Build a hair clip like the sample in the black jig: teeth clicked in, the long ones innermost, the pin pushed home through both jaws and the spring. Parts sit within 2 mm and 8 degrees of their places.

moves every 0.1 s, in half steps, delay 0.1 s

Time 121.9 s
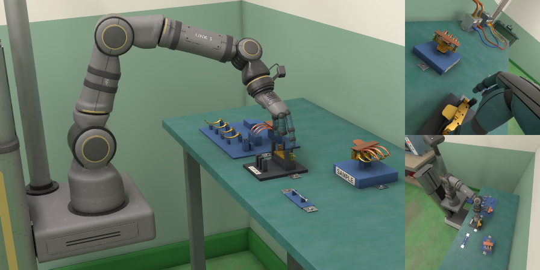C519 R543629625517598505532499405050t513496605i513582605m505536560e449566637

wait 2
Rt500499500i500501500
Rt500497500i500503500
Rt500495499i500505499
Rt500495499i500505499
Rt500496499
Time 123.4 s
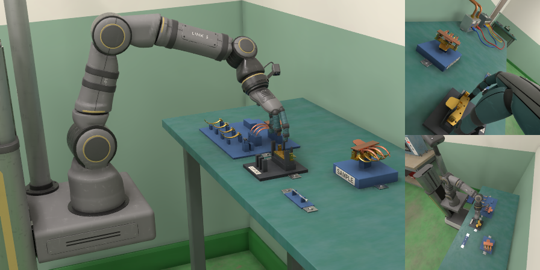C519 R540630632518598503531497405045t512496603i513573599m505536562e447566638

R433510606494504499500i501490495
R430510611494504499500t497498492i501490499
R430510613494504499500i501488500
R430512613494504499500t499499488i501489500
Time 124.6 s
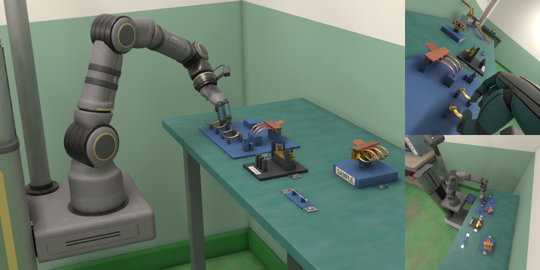C519 R511639679521597490524485404009t514522590i515551591m505536562e447568651

R500516500i499502501
Rt500504500i499502501
Rt500501499i500499499
Rt501504498i501495498m500500498
Rt501500500i500499500m500501500
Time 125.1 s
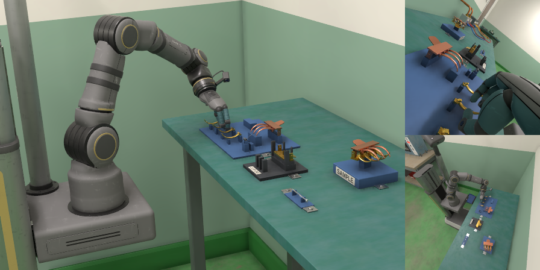C519 R511642680522597489523484404006t514525590i515552591m505536563e448569653

Rt500503500i500498500m500500499
Rt500501501i500503501m500500501
R502504498i500502501
R504512501500504502500
R504518501
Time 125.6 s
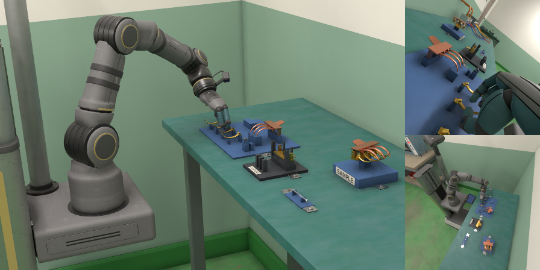C519 R511643680522597489523484404004t515527590i515551592m505536562e449570653

R504518501
R504512499
R502506498
hold
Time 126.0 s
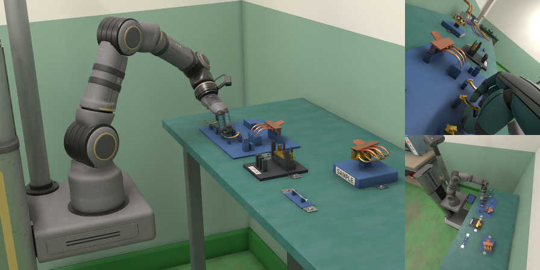C519 R512645680521597489522484404004t515527590i515551592m505536562e450571654

hold
Rt500505500i500495500
hold
Ri501495500
Rt500503500i501495500
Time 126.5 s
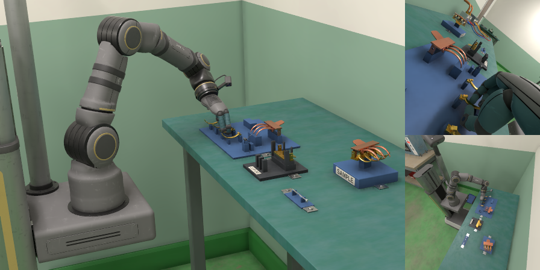C519 R512645680521597489522484404000t515531591i515548592m505536562e450571654

Rt500499499i500498499
Rt500500498i500498498m500500498
R500498500t500503498i500497498m500500497
R500494500
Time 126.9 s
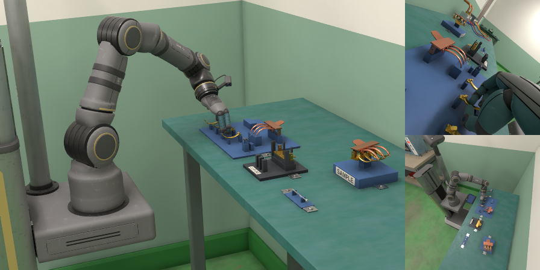C519 R512645680521597489522484404000t515531590i516546591m505536561e450571654

R502480500m500500497
R502464498497500504500
R508450487497500506500
R517442465495500507500t501502500m500500499
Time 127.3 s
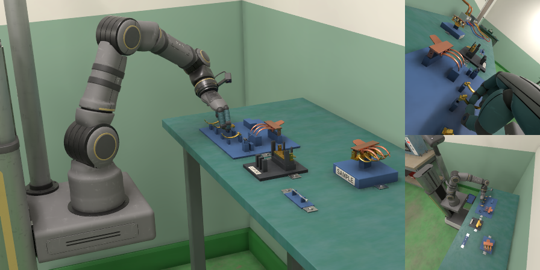C519 R512642680520597488522484404000t515532590i516546592m506537558e449570654

R530448436
R542466406497500506500
R552484388497500507500
R553496378497500507500
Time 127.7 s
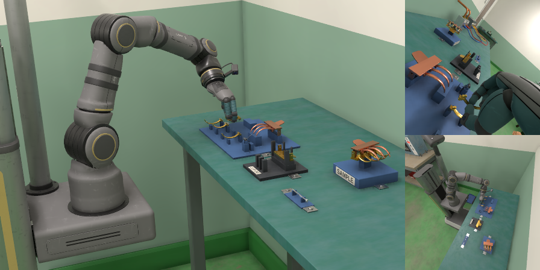C519 R517634667516598486523482404000t515532590i516546592m506537558e447568648

R556500374495500507500
R556500374495500505500t500502499
R556500374495500507500
R554498376
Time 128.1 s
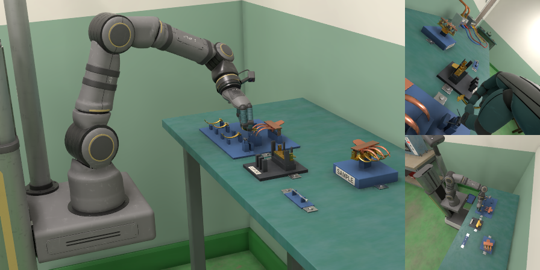C519 R525634649513598484523481405000t515532590i516545592m506537557e447567644

R550498383497500507500
R546498395497500506500
R541500412497500507500
R533500433495500505500
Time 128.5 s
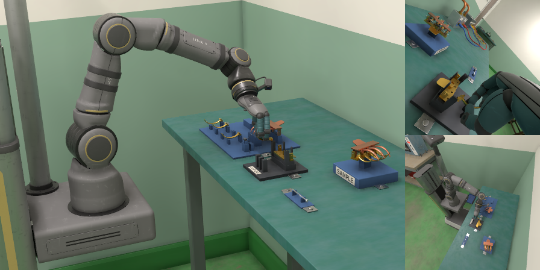C519 R532634630508598482524481405000t515532590i516545592m506537557e449567641

R521500455
R511500476498500502500
hold
hold
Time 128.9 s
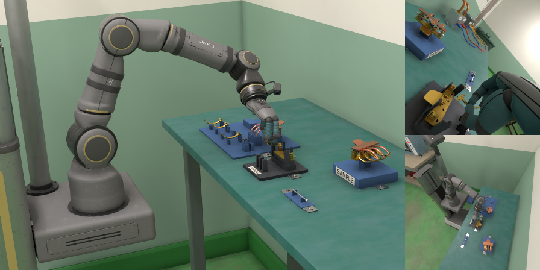C519 R536634622506598480524479405000t515532590i516545592m506537557e451568640

hold
hold
hold
hold
R500500502
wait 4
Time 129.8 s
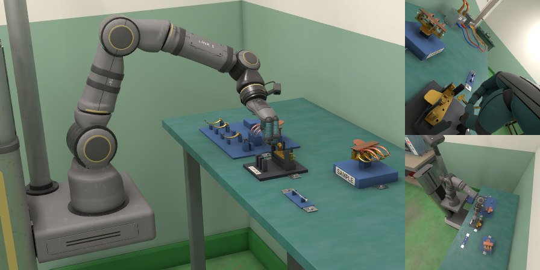C519 R535634622506598480524479405000t515532590i516545592m506537557e451568640

R496486511506500503500
R489476526513500507500
R476474561519500508500
R463484589521500508500
R452492613521500508500
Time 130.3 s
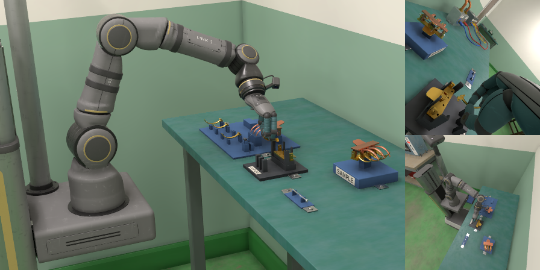C519 R534631626504599486525485404000t515532590i516545592m506537557e450567640

R448498627521500510500
R445500630521500510500
R445500632521500510500
R445500632521500510500
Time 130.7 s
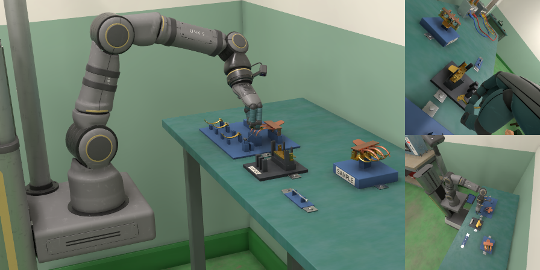C519 R525631649499600499525499403000t515532590i516545592m506537557e447566642

R445500630521500510500
R445502630521500508500
R446506624521500508500
R456530602521500508500
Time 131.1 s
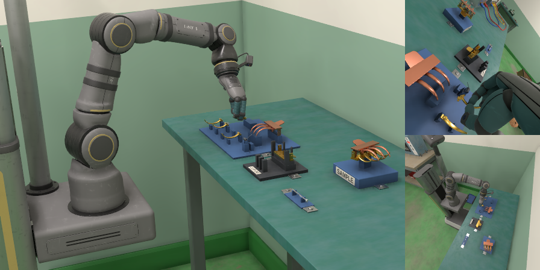C519 R517631669495599509525510404000t515532590i516545592m506537557e447567645

R471554570521500510500
R485564536521500510500
R495556513521500508500
R500534500515500505500
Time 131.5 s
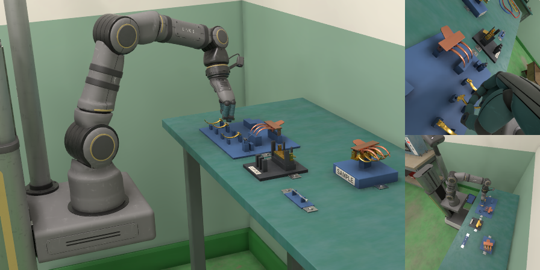C519 R511639684490597521524523406000t515532590i516545592m506537557e449568648

hold
hold
hold
hold
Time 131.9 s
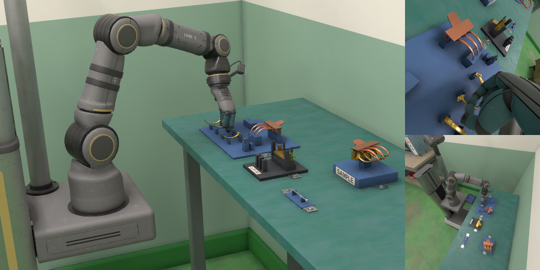C519 R511642684489596526524528407000t515532590i516545592m506537557e449568647

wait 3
R502500498
hold
hold
R500504498
R501506496
R501510496
R500508498
